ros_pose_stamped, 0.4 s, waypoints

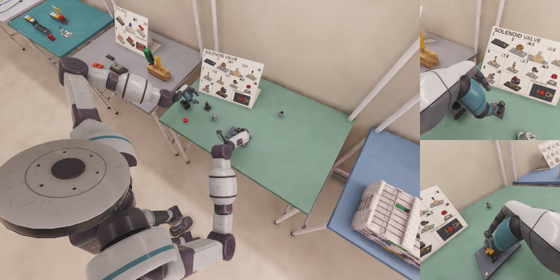R 679 219 943, 34 69 -63, 91 -42 3, 4, tips 21 43 153, 23 78 154, 9 55 79. L 578 572 967, 59 -31 -74, -47 -88 0, 24, tips 21 -27 153, 22 -89 155, 9 -54 93. Base. Camera 298 -295 1996, 17 46 -87, 87 -49 -9
right_pose: {position: {x: 0.6790, y: 0.2187, z: 0.9429}, orientation: {x: -0.757, y: -0.492, z: -0.369, w: 0.219}}
right_gripper: {position: 0.0039}
right_thumb: {thumb_x: 0.0215, thumb_y: 0.0425, thumb_z: 0.1525}
right_index: {index_x: 0.0234, index_y: 0.0783, index_z: 0.1542}
right_middle: {middle_x: 0.0089, middle_y: 0.0552, middle_z: 0.0791}
left_pose: {position: {x: 0.5778, y: 0.5716, z: 0.9667}, orientation: {x: 0.906, y: -0.225, z: 0.349, w: 0.087}}
left_gripper: {position: 0.0242}
left_thumb: {thumb_x: 0.0212, thumb_y: -0.0272, thumb_z: 0.1530}
left_index: {index_x: 0.0223, index_y: -0.0893, index_z: 0.1550}
left_middle: {middle_x: 0.0090, middle_y: -0.0541, middle_z: 0.0930}
base: {forward: 0.0000, left: 0.0000, turn_left: 0.000}

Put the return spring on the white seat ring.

right_pose: {position: {x: 0.6791, y: 0.2177, z: 0.9350}, orientation: {x: -0.757, y: -0.491, z: -0.371, w: 0.219}}
right_gripper: {position: 0.0000}
right_thumb: {thumb_x: 0.0226, thumb_y: 0.0518, thumb_z: 0.1494}
right_index: {index_x: 0.0245, index_y: 0.0688, index_z: 0.1516}
right_middle: {middle_x: 0.0089, middle_y: 0.0553, middle_z: 0.0790}
left_pose: {position: {x: 0.5773, y: 0.5706, z: 0.9672}, orientation: {x: 0.905, y: -0.227, z: 0.351, w: 0.083}}
left_gripper: {position: 0.0241}
left_thumb: {thumb_x: 0.0213, thumb_y: -0.0269, thumb_z: 0.1531}
left_index: {index_x: 0.0223, index_y: -0.0894, index_z: 0.1549}
left_middle: {middle_x: 0.0089, middle_y: -0.0540, middle_z: 0.0930}
base: {forward: -0.0011, left: 0.0003, turn_left: 0.000}
